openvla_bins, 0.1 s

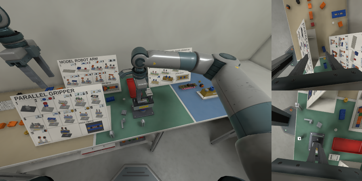R 17 42 589, 0 69 72, -21 -71 68, 9. L -437 -52 473, 0 69 72, -21 -71 68, 76. Base. Head 0 46. Camera 612, 0 -69 -72

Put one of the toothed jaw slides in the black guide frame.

128 129 128 128 128 128 0 128 128 128 128 128 128 151 128 128 128 128 128
